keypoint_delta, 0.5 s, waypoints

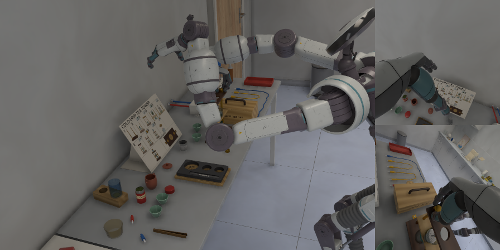R 119 913 2135, 0 100 0, 93 0 38, 21, tips 23 35 153, 34 75 154, 8 78 154. L -145 586 1748, -13 77 62, 98 0 20, 119, tips 21 14 152, 30 -130 154, 6 -130 154. Base. Camera 1189, -4 47 88, 100 8 0

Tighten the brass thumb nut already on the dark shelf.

R501500498524500461478501536t498493500i500510500m500509501 L501499500500501500500501500t500500500i500500500m500500500 B500500500
